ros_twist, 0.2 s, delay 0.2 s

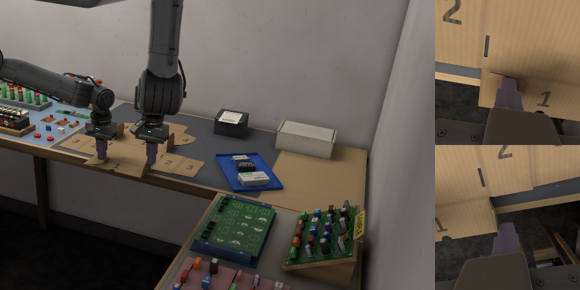R 210 -137 62, 0 -1 -100, 1 -100 1, 0. L 233 58 21, 0 0 -100, 1 -100 0, 0. Base. Camera -976 -685 736, 87 25 -42, 31 -95 9

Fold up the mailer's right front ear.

right_twist: {linear: {x: 0.033, y: 0.102, z: -0.060}, angular: {x: 0.00, y: 0.00, z: 0.00}}
right_gripper: {position: 0.000}
left_twist: {linear: {x: 0.000, y: 0.000, z: 0.000}, angular: {x: 0.00, y: 0.00, z: 0.00}}
left_gripper: {position: 0.000}
cmd_vel: {linear: {x: 0.000, y: 0.000}, angular: {z: 0.00}}
